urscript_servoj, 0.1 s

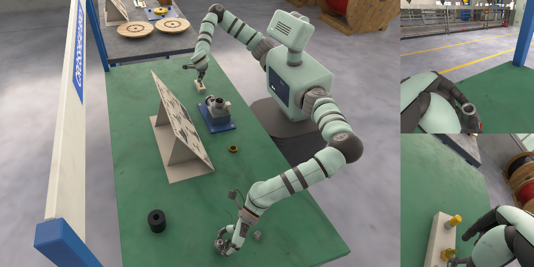R joints 130 71 -118 117 -114 124 -44, 427 -291 72, 0 0 -100, -50 -87 0, 17, tips 13 18 104, 13 60 106, 5 37 63. L joints 107 92 -120 84 -147 35 -41, 645 569 53, 68 -19 -71, -26 -96 0, 8, tips 14 -24 91, 15 -51 92, 5 -37 62. Torso joints 154. Base. Camera 799 834 849, -22 -67 -71, -95 30 1
servoj([2.2729, 1.2340, -2.0589, 2.0406, -1.9872, 2.1705, -0.7643]) # right
rq_move(200) # right
set_thumb([0.013, 0.018, 0.104]) # right
set_index([0.013, 0.060, 0.106]) # right
set_middle([0.005, 0.037, 0.063]) # right
servoj([1.8670, 1.6078, -2.0913, 1.4704, -2.5606, 0.6145, -0.7170]) # left
rq_move(231) # left
set_thumb([0.014, -0.024, 0.091]) # left
set_index([0.015, -0.051, 0.092]) # left
set_middle([0.005, -0.037, 0.062]) # left
set_torso([0.154])
set_base([0.000, 0.000, 0.0000])

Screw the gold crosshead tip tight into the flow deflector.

servoj([2.2732, 1.2347, -2.0589, 2.0415, -1.9873, 2.1707, -0.7640]) # right
rq_move(199) # right
set_index([0.013, 0.060, 0.105]) # right
set_middle([0.005, 0.037, 0.062]) # right
servoj([1.8676, 1.6084, -2.0910, 1.4717, -2.5617, 0.6154, -0.7172]) # left
rq_move(255) # left
set_thumb([0.014, -0.031, 0.087]) # left
set_index([0.016, -0.044, 0.087]) # left
set_middle([0.005, -0.037, 0.060]) # left
set_base([0.000, 0.000, 0.0001])
